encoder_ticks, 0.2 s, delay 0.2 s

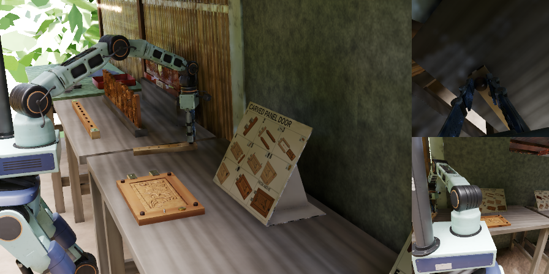R joints -30 63 -1 53 1 65 -130, 609 326 54, -1 0 -100, -37 -93 0, 30. Torso joints 366. Base. Camera 235 -1980 686, 18 95 -26, 98 -20 -5
1712,2763,2040,2648,2062,2785,574,30,366,0,0,2048

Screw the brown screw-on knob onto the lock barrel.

1724,2709,2040,2702,2062,2784,579,21,366,0,0,2048
